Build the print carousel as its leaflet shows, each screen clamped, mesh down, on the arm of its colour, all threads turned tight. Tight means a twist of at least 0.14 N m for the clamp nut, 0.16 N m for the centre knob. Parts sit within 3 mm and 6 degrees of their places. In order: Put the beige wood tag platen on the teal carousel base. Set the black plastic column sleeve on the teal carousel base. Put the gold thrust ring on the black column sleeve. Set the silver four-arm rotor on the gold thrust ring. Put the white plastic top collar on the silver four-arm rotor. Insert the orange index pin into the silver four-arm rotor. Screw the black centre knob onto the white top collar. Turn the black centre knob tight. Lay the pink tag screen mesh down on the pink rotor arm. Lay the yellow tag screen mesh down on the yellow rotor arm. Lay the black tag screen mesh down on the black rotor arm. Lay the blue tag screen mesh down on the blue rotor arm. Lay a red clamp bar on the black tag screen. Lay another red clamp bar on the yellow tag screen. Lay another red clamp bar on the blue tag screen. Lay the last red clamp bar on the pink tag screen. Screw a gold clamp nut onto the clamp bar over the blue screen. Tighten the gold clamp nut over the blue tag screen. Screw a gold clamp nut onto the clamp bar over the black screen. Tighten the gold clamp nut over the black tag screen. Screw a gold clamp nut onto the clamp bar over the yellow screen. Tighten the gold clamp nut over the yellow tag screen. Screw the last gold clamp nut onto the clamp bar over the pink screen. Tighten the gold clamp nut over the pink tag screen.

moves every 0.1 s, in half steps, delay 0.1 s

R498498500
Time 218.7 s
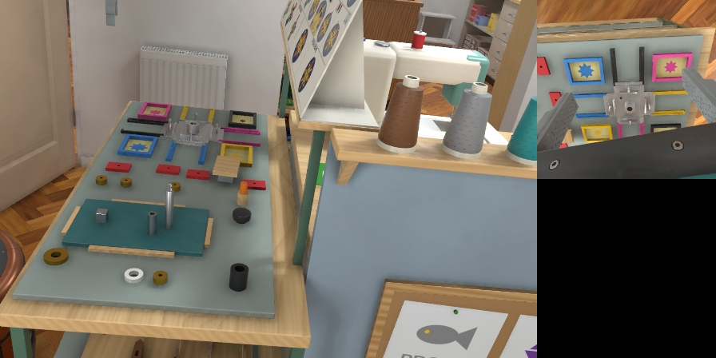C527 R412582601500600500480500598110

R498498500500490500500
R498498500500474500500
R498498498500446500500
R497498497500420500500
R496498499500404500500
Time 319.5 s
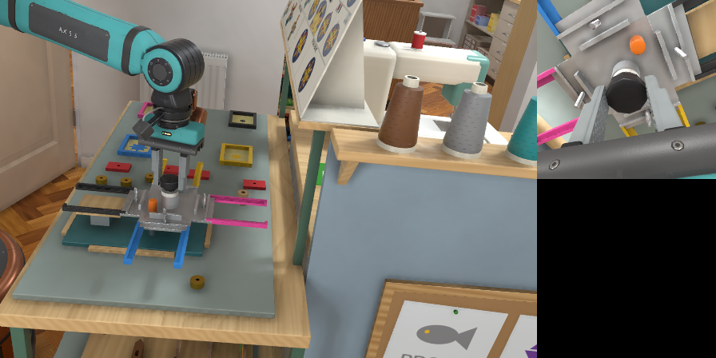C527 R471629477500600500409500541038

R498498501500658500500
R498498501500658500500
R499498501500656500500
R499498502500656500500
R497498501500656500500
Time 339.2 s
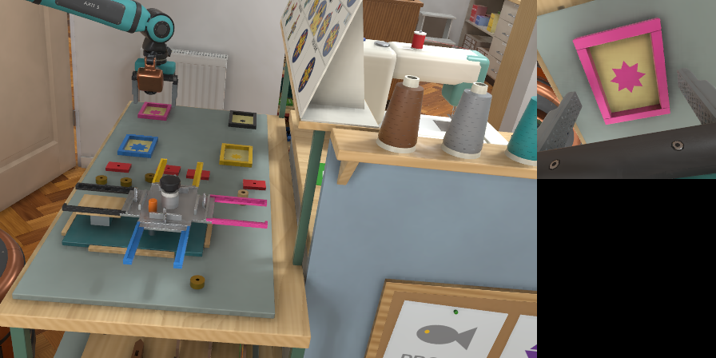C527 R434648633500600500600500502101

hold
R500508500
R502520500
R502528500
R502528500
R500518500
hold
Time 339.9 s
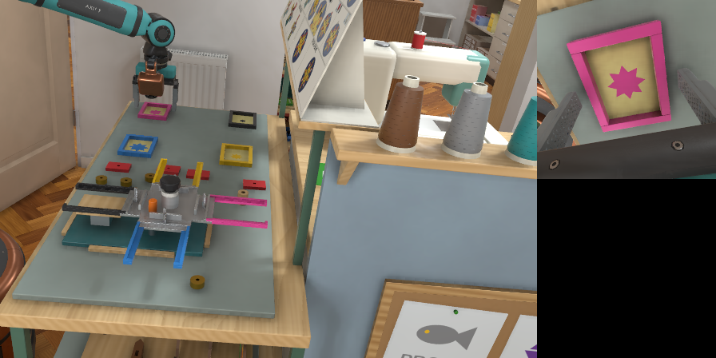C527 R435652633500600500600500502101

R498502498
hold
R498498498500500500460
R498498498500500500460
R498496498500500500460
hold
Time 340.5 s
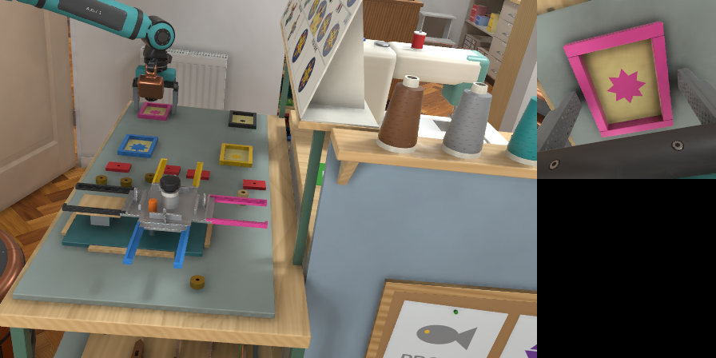C527 R435653633500600500600500502101

hold
R500498498500500500460
R500498498500500500490
R500498498500500500490
R498498498500500500490
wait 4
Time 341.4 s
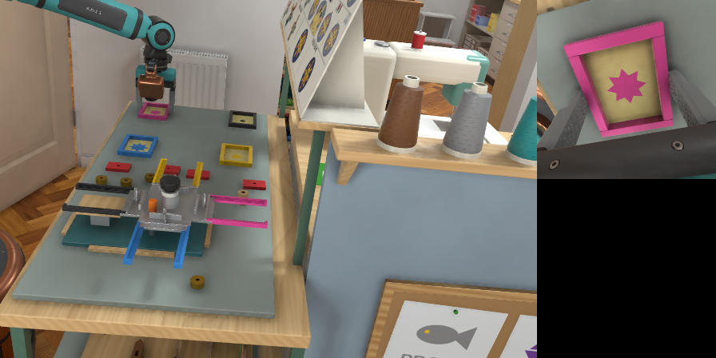C527 R435653633500600500600500502083

hold
R504478490500498500500
R511462474500494500500
R525454441500484500500
R539458403500474500500
R554466372500464500500
R562468353500458500500
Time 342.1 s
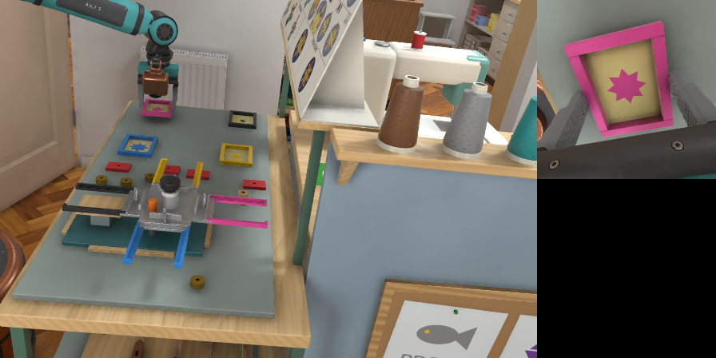C527 R440647622500600500599500513083

R567470343500456500500
R569470340500454498500
R569470338500454498500
R570470337499454497500
R568470338498454499500
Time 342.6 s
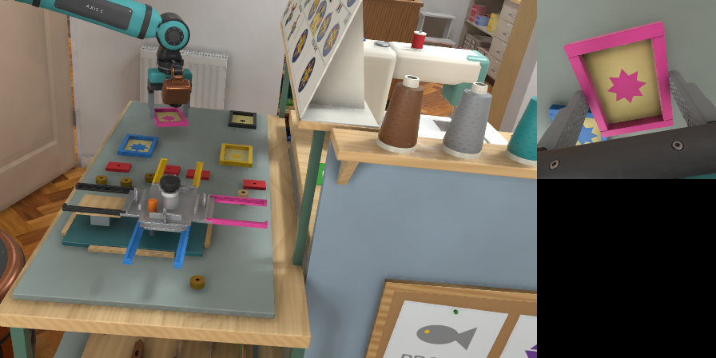C527 R453642593500600501591500541083

R569470338498454499500
R570472338498454499500
R568470338498454499500
R568470338498454499500
R569470338498454499500
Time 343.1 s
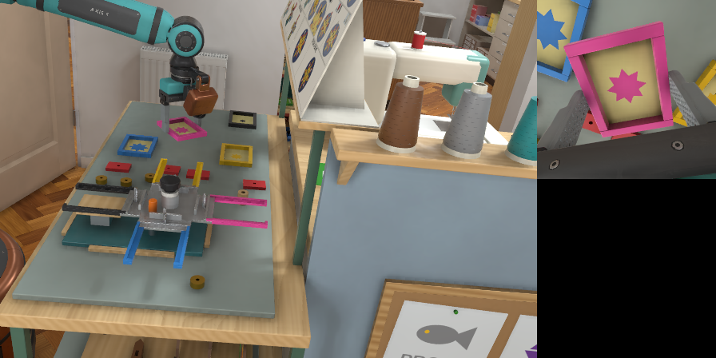C527 R466637563500600501575500566083

R570472337499454499500
R569472337499454499500
R571474338499454499500
R569474339499454498500
R569476340499454498500
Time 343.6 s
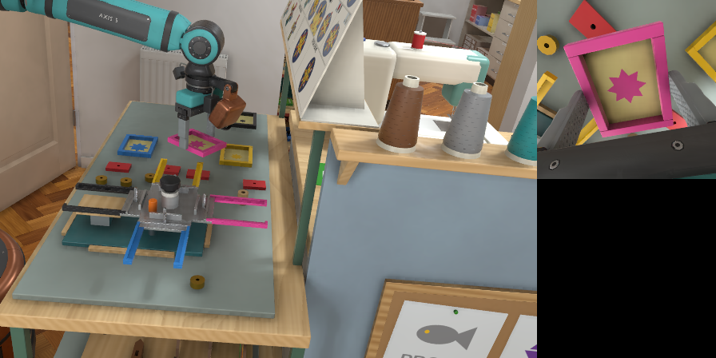C527 R479632533500600501552499586083

R569474339497454499500
R569474339498454501500
R568474340498454501500
R567474340500454500500
R566476343499454498500
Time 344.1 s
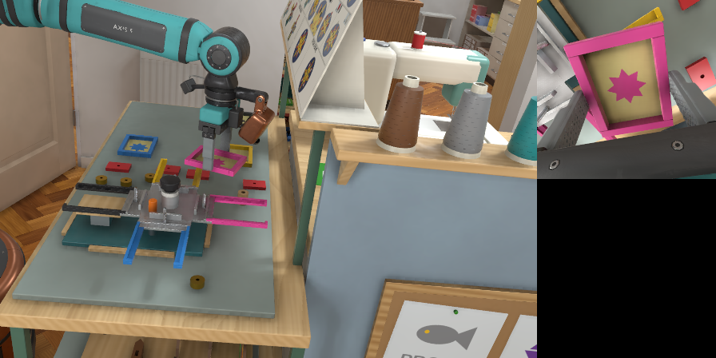C527 R493627503499600500524500597083

R562480351500456498500
R557490368498460498500
R542516400498470500500
R528542434
R513558468500490500500
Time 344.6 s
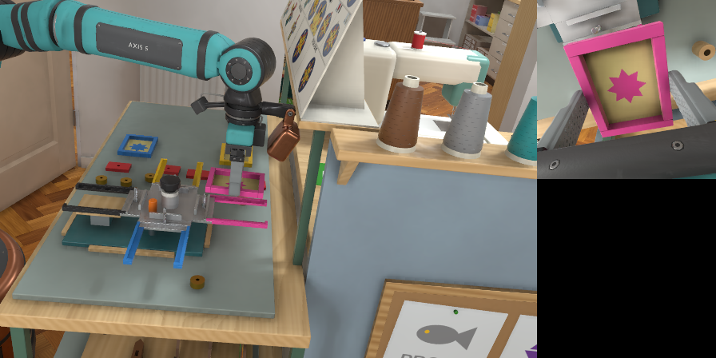C527 R503628479500600500500500600083

R504558486
R500540496
R498522500
hold
hold
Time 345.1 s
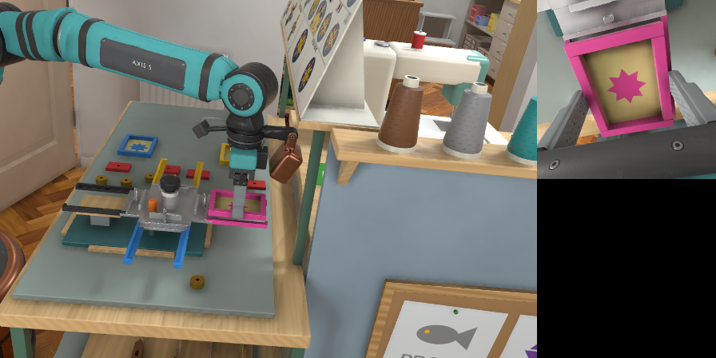C527 R504636477500600500498500600083

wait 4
R496494504
R496494506
hold
hold
hold
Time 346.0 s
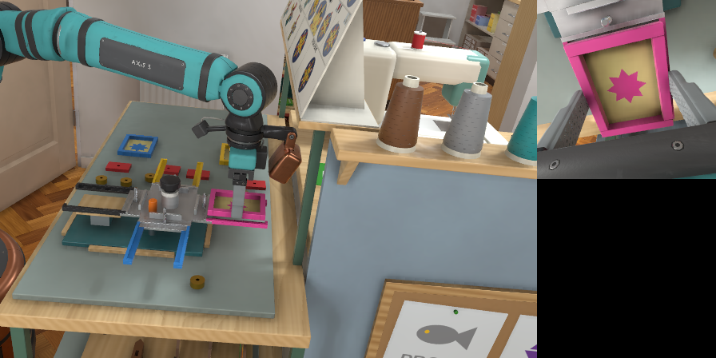C527 R504636478500600500498500600083

hold
R498498502
R496500502
R496504502
R496506502
R498508500
R498508500
R498506500
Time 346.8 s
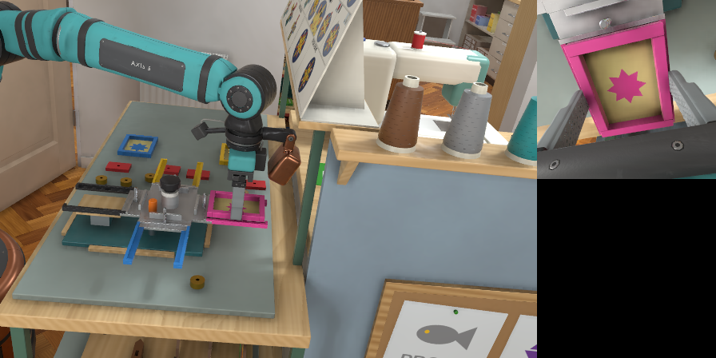C527 R503637478500600500498500600083

hold
hold
hold
R498496502500500500500
hold
hold
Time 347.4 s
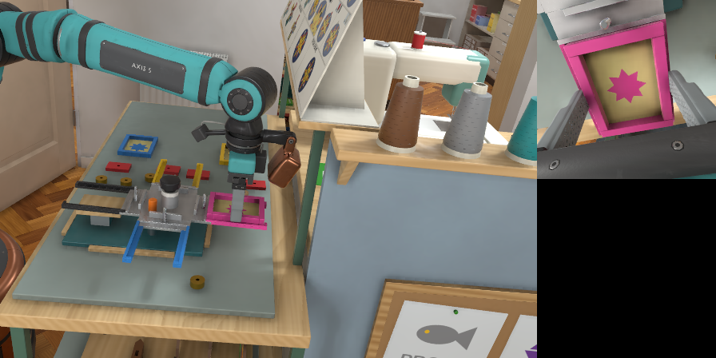C527 R503638478499600501498499600083

hold
R498496502500500500511
hold
hold
hold
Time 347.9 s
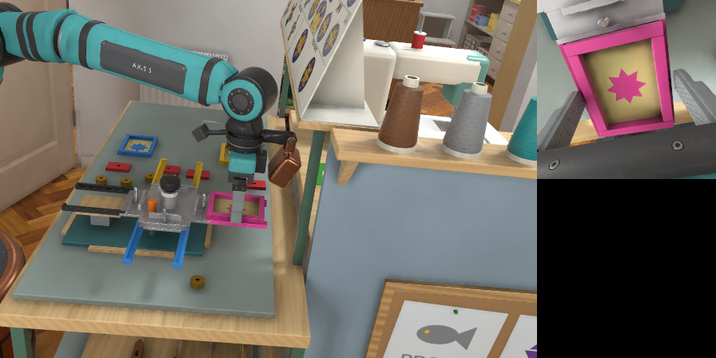C527 R503638478499600501498499600094

R498472504498502498500
R498452512498506498500
R495446544498520498500
R493458582498538498500
R493484626498560500500
R493502657498574500508
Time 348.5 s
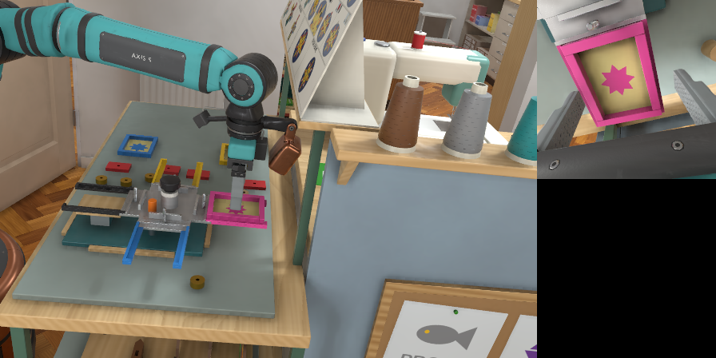C527 R503631484500600500509500600094

R491516673500584500500
R490524679500586500500
R489528682500588500500
R490530682500588500500
R490532683500588500500
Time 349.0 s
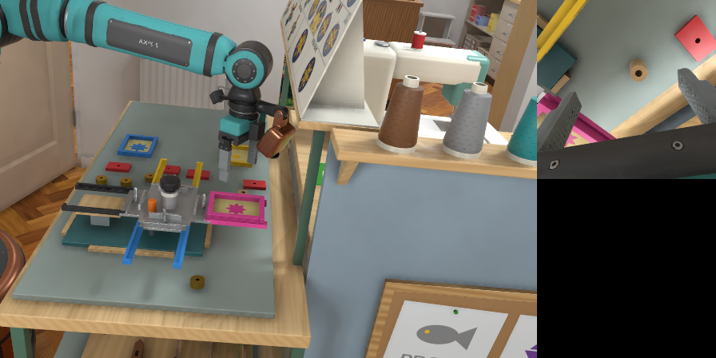C527 R502635516500600500559501581102

R490532682502588499500
R488534683501588499500
R491534681501586498500
R491532673500582500500
R491530658500576500500
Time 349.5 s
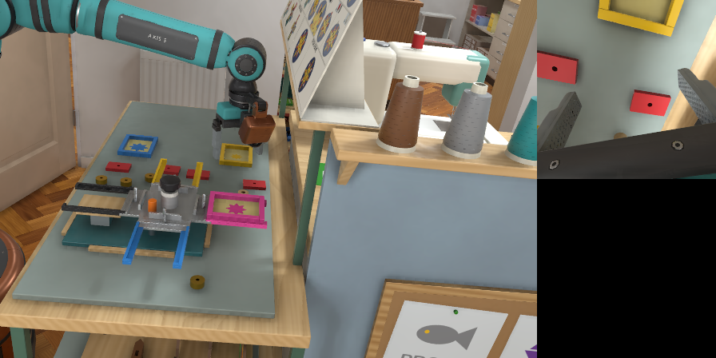C527 R501642550500600500593500536102

R493528626500560500500
R494524587502544500500
R496518550
R496510524502512500500
hold
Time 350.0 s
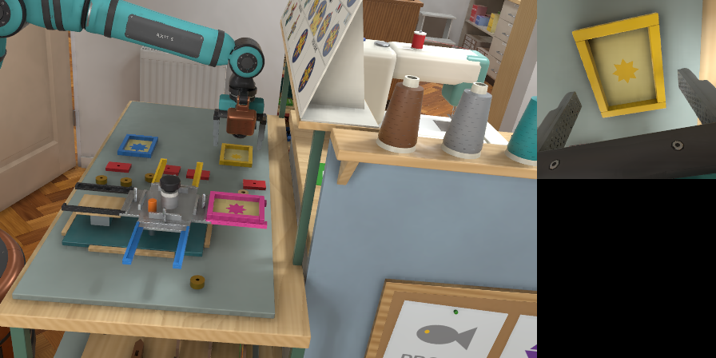C527 R500647570500600500600500503102

R498498502
hold
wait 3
R498498498
hold
hold
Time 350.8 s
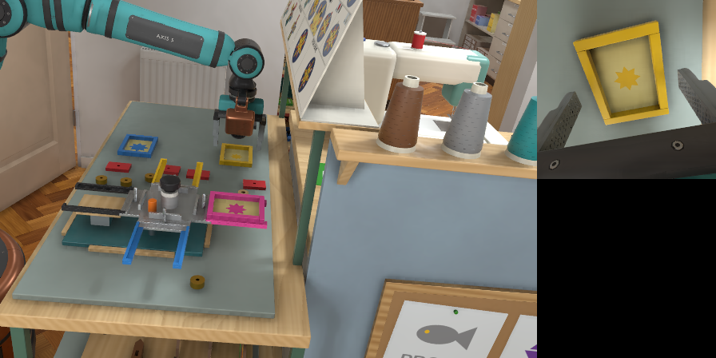C527 R500647571500600500600500502102

R498510498
R498522498
R498532498
R498530498
R498522500
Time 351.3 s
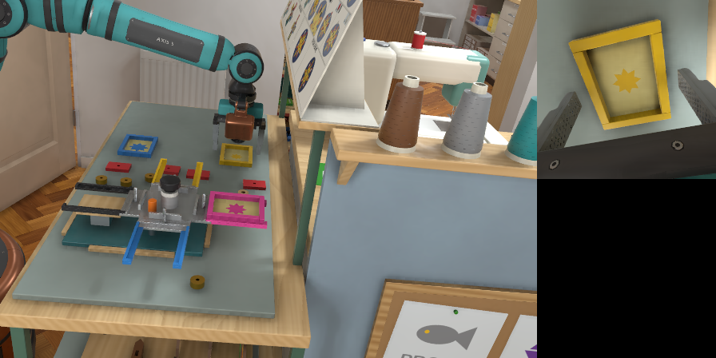C527 R500651570500600500600500502102

hold
hold
hold
R498496500500500500460
R498496500500500500460
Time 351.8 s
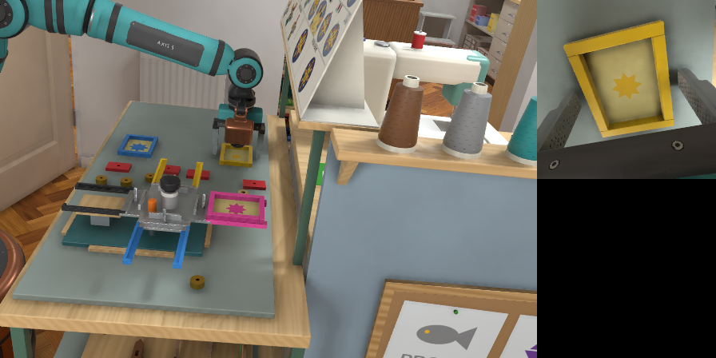C527 R500653570500600500600500502099

R498496500500500500460
R498498500500500500490
R498498500500500500490
R498498500500500500490
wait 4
R494474490
R486452476
R471430442
R452422407
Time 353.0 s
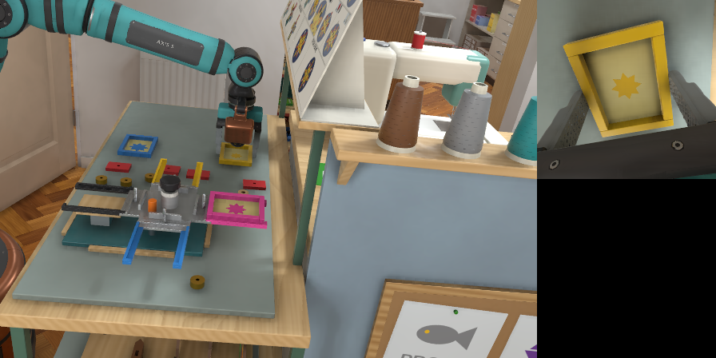C527 R499650568500600500600500502083

R438420377
R430422359
R426434349
R423450345
R419468341
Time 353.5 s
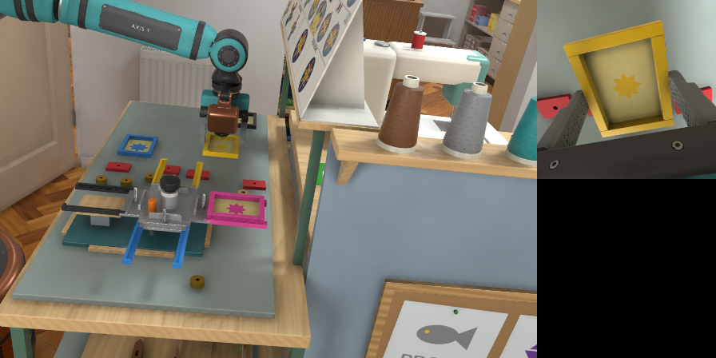C527 R488636545500600501600500502083

R419480339
R423490347
R430494363
R446506397
R463514431
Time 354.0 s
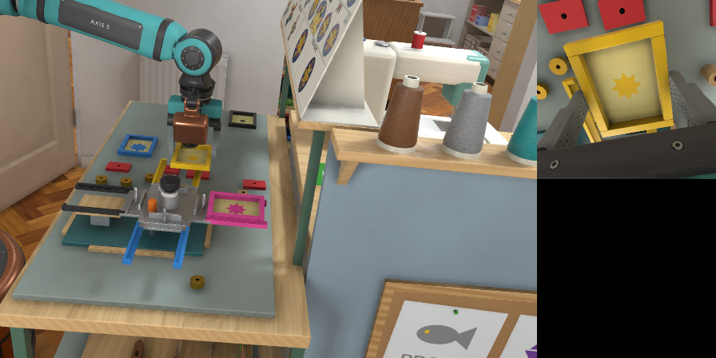C527 R474633516500600501600500502083

R479516464
hold
hold
hold
hold
